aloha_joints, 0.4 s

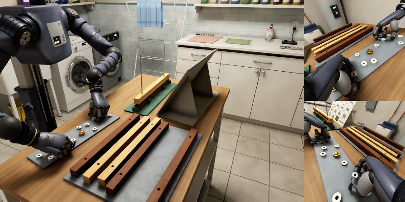R joints -29 40 35 98 86 -72 -31, 336 -455 6, -9 38 -92, 97 23 0, 6, tips 18 31 106, 18 61 108, 6 43 69, -10 40 62, -21 40 56. L joints 52 1 -92 91 28 -52 71, 366 -236 6, -23 -31 -92, -80 60 0, 6, tips 18 -31 106, 18 -61 108, 6 -43 70, -10 -40 62, -21 -39 57. Torso joints 755. Base. Camera 785 -1032 550, -15 88 -46, 99 17 -1
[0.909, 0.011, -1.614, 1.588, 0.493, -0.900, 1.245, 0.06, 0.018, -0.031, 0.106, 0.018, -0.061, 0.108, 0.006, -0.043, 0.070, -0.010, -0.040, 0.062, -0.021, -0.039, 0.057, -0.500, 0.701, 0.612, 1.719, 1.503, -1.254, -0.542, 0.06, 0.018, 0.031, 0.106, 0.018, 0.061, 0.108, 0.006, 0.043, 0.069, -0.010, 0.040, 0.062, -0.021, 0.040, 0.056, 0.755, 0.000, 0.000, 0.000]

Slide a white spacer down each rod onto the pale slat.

[0.986, 0.060, -1.549, 1.720, 0.583, -1.005, 1.242, 0.00, 0.018, -0.037, 0.103, 0.020, -0.051, 0.104, 0.006, -0.043, 0.066, -0.010, -0.041, 0.058, -0.021, -0.040, 0.053, -0.520, 0.737, 0.664, 1.826, 1.512, -1.291, -0.423, 0.00, 0.018, 0.034, 0.104, 0.019, 0.056, 0.106, 0.006, 0.043, 0.066, -0.010, 0.041, 0.059, -0.021, 0.040, 0.053, 0.755, 0.000, 0.000, 0.000]
